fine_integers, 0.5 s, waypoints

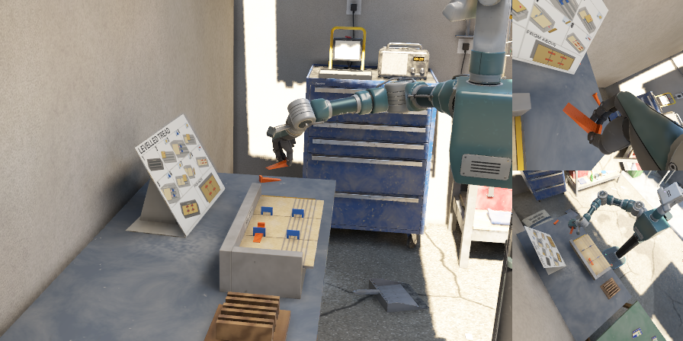R 612 -367 168, -9 -25 -96, 77 -64 9, 14, tips 15 29 124, 24 58 126, 7 58 126, -10 42 56, -22 42 51. Base. Camera 112 1568 809, 28 -90 -32, -95 -30 1
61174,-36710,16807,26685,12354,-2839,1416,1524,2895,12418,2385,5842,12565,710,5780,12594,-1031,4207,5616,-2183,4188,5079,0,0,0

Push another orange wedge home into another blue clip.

61197,-36715,16796,26685,12357,-2841,27,1654,5115,11706,2132,4814,12149,544,4614,11979,-1053,4230,5604,-2142,4188,5062,-5068,-10247,2230
